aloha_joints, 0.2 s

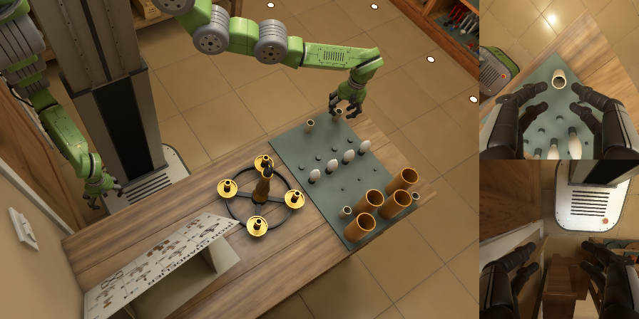R joints -8 -31 -9 104 159 76 73, 172 -184 702, 0 0 -100, -8 100 0, 70, tips 18 -43 147, 18 43 147, -18 43 147, -18 -43 147. L joints 56 34 35 20 146 107 -43, 396 672 950, 1 0 -100, 67 74 0, 36, tips 18 26 146, 18 -26 147, -18 -26 146, -18 26 146. Torso joints 827. Base. Camera 834 -142 2029, -37 31 -88, 53 85 8
[0.985, 0.593, 0.611, 0.341, 2.553, 1.867, -0.746, 0.28, 0.018, 0.026, 0.146, 0.018, -0.026, 0.147, -0.018, -0.026, 0.146, -0.018, 0.026, 0.146, -0.146, -0.549, -0.149, 1.821, 2.767, 1.321, 1.266, 0.55, 0.018, -0.043, 0.147, 0.018, 0.043, 0.147, -0.018, 0.043, 0.147, -0.018, -0.043, 0.147, 0.827, 0.000, 0.000, 0.000]

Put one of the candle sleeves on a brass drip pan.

[0.984, 0.591, 0.613, 0.341, 2.553, 1.868, -0.746, 0.28, 0.018, 0.026, 0.146, 0.018, -0.026, 0.146, -0.018, -0.026, 0.146, -0.018, 0.026, 0.146, -0.144, -0.549, -0.149, 1.821, 2.767, 1.321, 1.264, 0.56, 0.018, -0.043, 0.147, 0.018, 0.043, 0.147, -0.018, 0.043, 0.147, -0.018, -0.043, 0.147, 0.827, 0.000, 0.000, 0.000]
